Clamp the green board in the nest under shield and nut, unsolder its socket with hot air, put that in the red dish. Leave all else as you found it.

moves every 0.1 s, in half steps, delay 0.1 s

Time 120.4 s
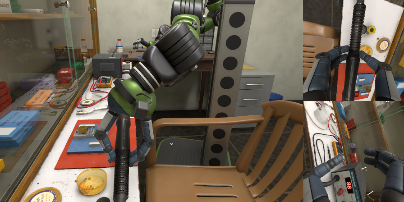C522 R483544535424512436478403508042t500470630i512529631m488529631e602499594 L488561337483596479403479486021t500520645i512483645m488481645e531497435

R490504381560414576500t500513500i500488500m500488500
R489504380561414578500t500507500i500494500m500494500
R489504380562414581500t500503498i500498499m500498499
R488502378560416585500t500503500i500497500m500497500
R488502376558418584500t500502500i500499500m500499500
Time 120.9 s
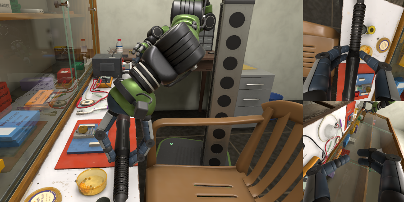C522 R482545509468517407541414470016t500483629i512516630m488516631e583505593 L488561337483596479403480486021t500520645i512483645m488481645e531497435

R489502374556418585500t500503499i500498499m500498499
R491502375556420585500t500502500i500497500m500497500
R491500375554424584500t500501500i500499500m500499500
R494500374553428581500t500502500i500499500m500499500
R494500374550430578500t500501500
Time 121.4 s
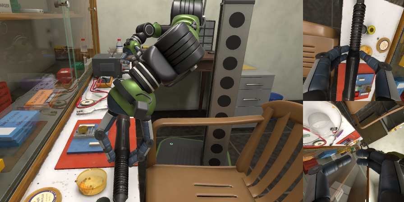C522 R480547482504548412594468486009t500487629i512513630m488513630e562507582 L488561337483596479403480486021t500520645i512483645m488481645e531498435

R495500372549434575500t500502499i500498499m500498499
R495502372546436572500t500500501i500499500m500499500
R496502373544440568500t500502499i500499500m500499500
R498500380542444563500i500499500m500499500
R499500401540452558500t500501500i500500501m500500501
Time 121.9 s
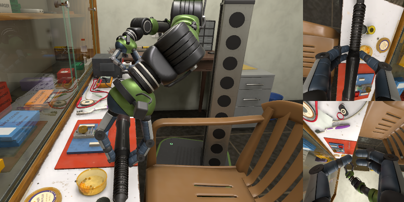C522 R478548456506578438593517531007t500488629i512512630m488512630e547503563 L488561337483596479403480486021t500520645i512483645m488481645e531498435

R500498428534460551500t500498501i500499501m500499501
R501498459523474537500
hold
hold
hold
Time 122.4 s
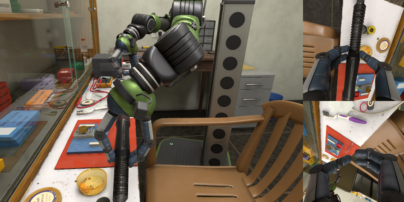C522 R478549441492590457572535560007t500488629i512511631m488511631e542498549 L488561337483596479403480486021t500520645i512483645m488481645e531498436

hold
hold
hold
L502494501
Re497506497 Le500506500
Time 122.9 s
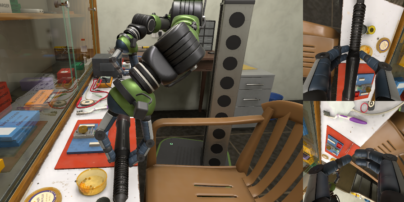C522 R478549441492590457572535560007t500487629i512511631m488511631e542498549 L488561337483596479403480486021t500520645i512483645m488481645e531498436

R504498502500498500500e499512497 Le500514500
Re499518497 Le500520500
R502496501e499522497 Le500524500
R501496503500500500500e499524497 Le500526500
Re499528497 Le500530500
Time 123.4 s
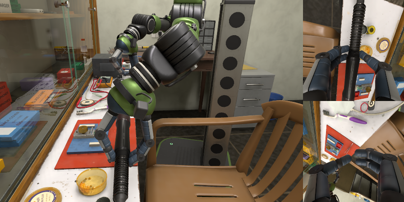C522 R478549441492590457572535560007t500487629i512511631m488511631e542500549 L488561337483596479403480486021t500520645i512483645m488481645e531500436

Re499532497 Le500534500
Re497536497 Le500540500
Re498540495 Le500544500
R502496501e496544494 Le499546497
Re496546494 L502494501e499548497
